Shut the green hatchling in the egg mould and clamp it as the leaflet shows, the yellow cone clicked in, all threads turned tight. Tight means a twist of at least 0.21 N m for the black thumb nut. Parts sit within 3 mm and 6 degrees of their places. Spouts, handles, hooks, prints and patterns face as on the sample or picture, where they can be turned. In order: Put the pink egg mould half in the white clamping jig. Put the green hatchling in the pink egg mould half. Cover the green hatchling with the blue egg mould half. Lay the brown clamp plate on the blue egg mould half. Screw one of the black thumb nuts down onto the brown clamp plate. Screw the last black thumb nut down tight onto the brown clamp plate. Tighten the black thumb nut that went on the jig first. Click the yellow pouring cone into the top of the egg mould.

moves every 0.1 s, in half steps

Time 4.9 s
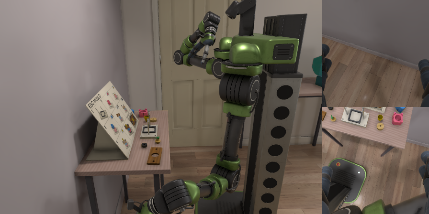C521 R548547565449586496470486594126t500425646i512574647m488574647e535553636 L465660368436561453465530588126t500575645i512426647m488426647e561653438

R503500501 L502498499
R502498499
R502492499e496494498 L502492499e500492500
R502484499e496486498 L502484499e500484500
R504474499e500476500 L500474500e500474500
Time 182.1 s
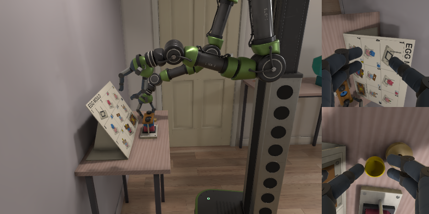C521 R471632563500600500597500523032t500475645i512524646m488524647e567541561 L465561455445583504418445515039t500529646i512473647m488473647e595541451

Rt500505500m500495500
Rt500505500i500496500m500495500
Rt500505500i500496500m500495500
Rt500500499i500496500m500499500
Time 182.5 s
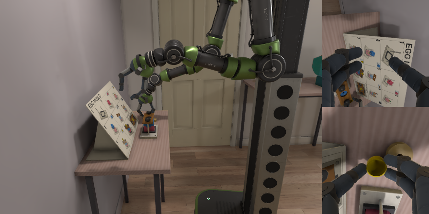C521 R471632563500600500597500523024t500480646i512520647m488520647e567541561 L465561455445583504418445515039t500529646i512473647m488473647e595541451

Rt500503499i500499500m500498499
Rt500508497i500496498m500494498
R501492502t500513496i500492497m500491497
R501478502t500513495i500491497m500490497
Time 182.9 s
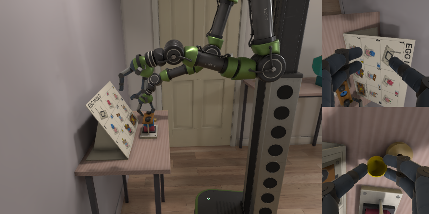C521 R471632563500600500597500523021t500482645i512520646m488519646e567541561 L465561455445583504418445515039t500529646i512473647m488473647e595541451

R502460499t500512496i500491497
R503442498m500489496
R503420491500498500500
R501396483501496502500
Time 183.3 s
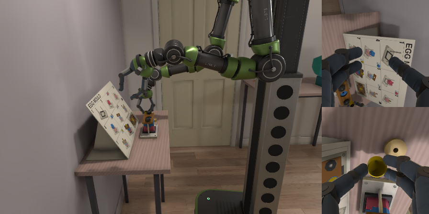C521 R471622563500600500597500523020t500482645i512519646m488519646e571542561 L465561455445583504418445515039t500529646i512473647m488473647e595541451

R501378461501492502500
R503368436503488501500
R507376406502480499500
R514396383501474497500
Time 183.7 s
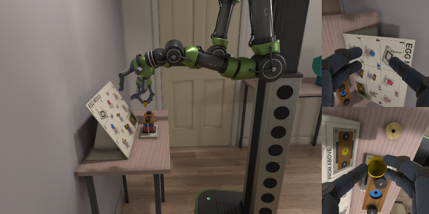C521 R471602552499600501595500531020t500482645i512519646m488519646e575542559 L465561455445583504418445515039t500529646i512473647m488473647e595541451

R519428372499470496500
R525464371500470493500
R526502384499472491500
R525534407499476491500
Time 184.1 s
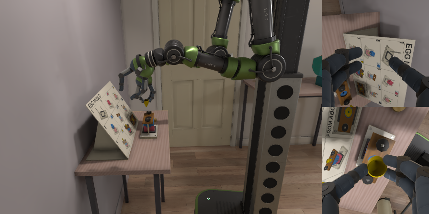C521 R475597532503600502589497546020t500482645i512519646m488519646e574542557 L465561455445583504418445515039t500529646i512473647m488473647e595541451

R520550436500482493500
R513552465
R507540486
R505524497
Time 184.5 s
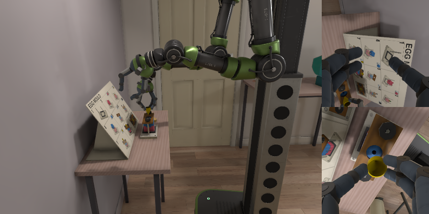C521 R477605526505600502586494551020t500482645i512519646m488519646e573542555 L465561455445583505418445515039t500529646i512473647m488473647e595541451

hold
hold
hold
hold
R500506500502500499500
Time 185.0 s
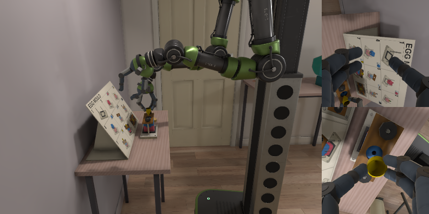C521 R477605526505600502586495551021t500482645i512519646m488519646e573542555 L465561455445583505418445515039t500529646i512473647m488473647e595541451

R500514500503500498500
R499520498506500498500
R500520500506500498500
R500520500
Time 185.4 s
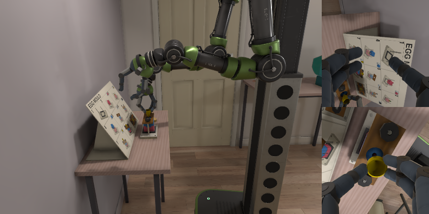C521 R477608526506600505586492551021t500481645i512520646m488519646e572542555 L465561455445583504418445515039t500529646i512473647m488473647e595541451

R500518500
R501518502502500499500
R501514502
R501510502
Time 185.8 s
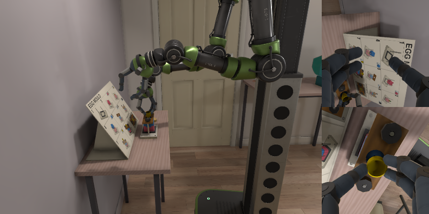C521 R477611526507600506586491551021t500481645i512520646m488519646e571541554 L465561455445583505418445515039t500529646i512473647m488473647e595541451

hold
hold
hold
hold
R503504501499500503500t500519492i500484494m500484494
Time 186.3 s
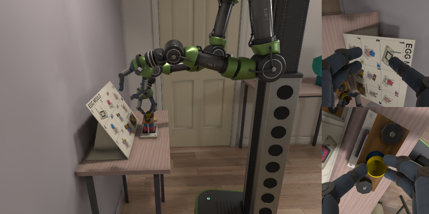C521 R476612526507600506586491551021t500481645i512519646m488519646e570541554 L465561455445583505418445515039t500529646i512473647m488473647e595541451

R503508501t500528485i500477490m500477490
R503514501499500503500m500476490
R503516501499500503500i500477490
R503518501i500476490
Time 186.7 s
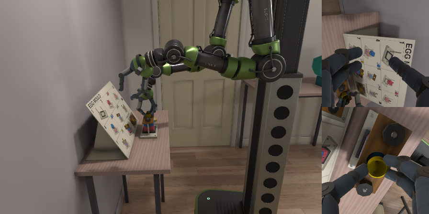C521 R476614526505600505586493551019t500483644i512520646m488519646e571541554 L465561455445583505418445515039t500529646i512473647m488473647e595541451

R504520502t500526487m500475489
R504524502
R504528502
R504528502500500500500t500527486i500477491m500476491
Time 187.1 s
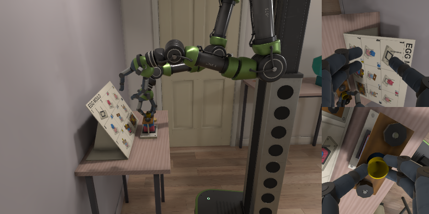C521 R476615526504600505586494551019t500484643i512520646m488520646e570541554 L466561455445583505418445515039t500529646i512473647m488473647e595541451

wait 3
R507520503
hold
R507516503
R507508503
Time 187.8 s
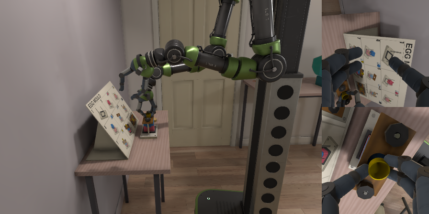C521 R476615526504600505586494551019t500485643i512521646m488521646e570541554 L466561455445583505418445515039t500529646i512473647m488473647e595541451

R507500503
R507494503
R507492503
hold
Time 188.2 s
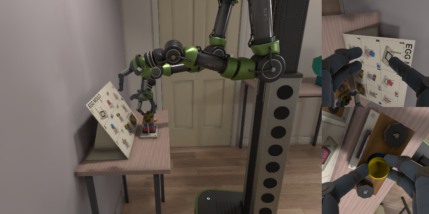C521 R476614526505600505586493551019t500484643i512520646m488520647e571542554 L465561455445583505418445515039t500529646i512473647m488473647e595541451

hold
hold
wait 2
R503496501t500521490i500482493m500481492
R503498501t500507497i500494498m500493498
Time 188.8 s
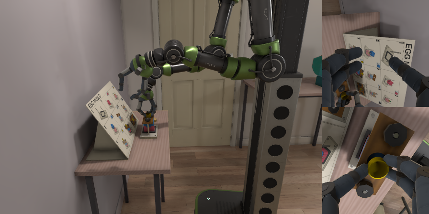C521 R476614526504600505586493551020t500483643i512520646m488520647e571542555 L465561455445583505418445515039t500529646i512473647m488473647e596541451

Rt500499500i500501500m500501500
Rt500498500i500502500m500502500
Rt500498500i500503500m500503500
Rt500497500i500504500m500504500
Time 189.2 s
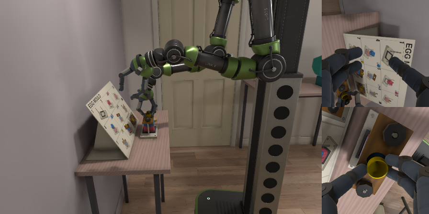C521 R476614526505600505586493551026t500480644i512523647m488523647e571541555 L465561455445583505418445515039t500529646i512473647m488473647e595541451

Rt500491501i500507500m500507500
Rt500490501i500505500
Rt500493501m500504499
R502496499t500497501
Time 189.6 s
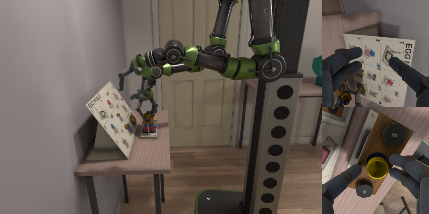C521 R476614526505600505586493551041t500471645i512528647m488529647e571541554 L465561455445583505418445515039t500529646i512473647m488473647e595541451

R502486499
R500472500t500495500i500505500m500504500
R504456507497500507500t500487500i500513500m500513500
R512444518494502516500t500484500i500516500m500516500
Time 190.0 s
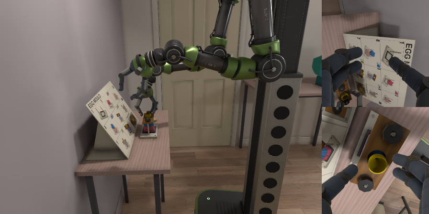C521 R476610526503600505586495551057t500462645i512536647m488536647e572542555 L465561455445583505418445515039t500529646i512473647m488473647e595541451

R527438544487506535500m500512500
R543434572482510555500
R560432602479518569500
R570430619479526574500
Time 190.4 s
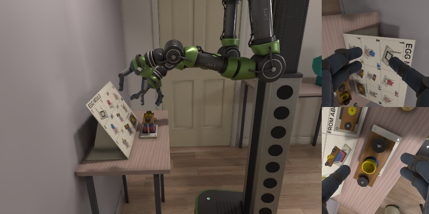C521 R482600537475597495586525545075t500453645i512545647m488545647e592543560 L465561455445583505418445515039t500529646i512473647m488473647e595541451

R570434619484532566500
R561442606488534554500
R545456583494530538500
R532470558497524524500
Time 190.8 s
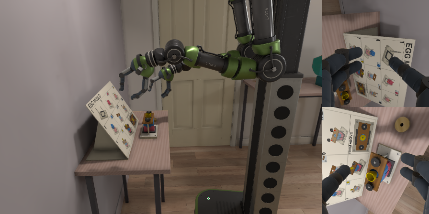C521 R490590553448585495581551528075t500453645i512545647m488545647e618539559 L466561455445583504418445515039t500529646i512473647m488473647e595541451

R518482534499516513500
hold
R504498507
hold
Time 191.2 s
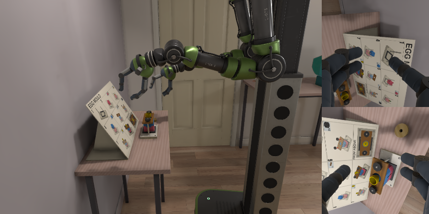C521 R492589556444583498580555524075t500453645i512545647m488545647e622538558 L465561455445583504418445515039t500529646i512473647m488473647e595541451

hold
hold
hold
hold
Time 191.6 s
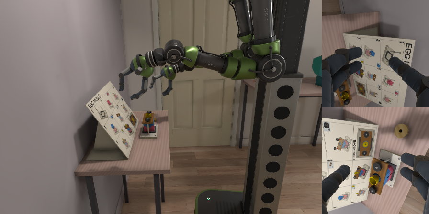C521 R492589556444583498580555524075t500453645i512545647m488545647e622538558 L465561455445583504418445515039t500529646i512473647m488473647e595541451

R500500500
hold
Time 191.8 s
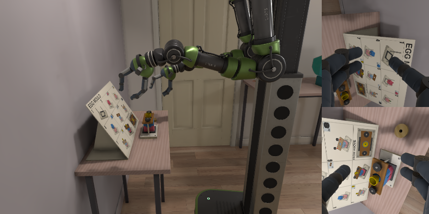C521 R492589556444583498580555524075t500453645i512545647m488545647e622538558 L465561455445583504418445515039t500529646i512473647m488473647e595541451

hold
hold
hold
hold
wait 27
done
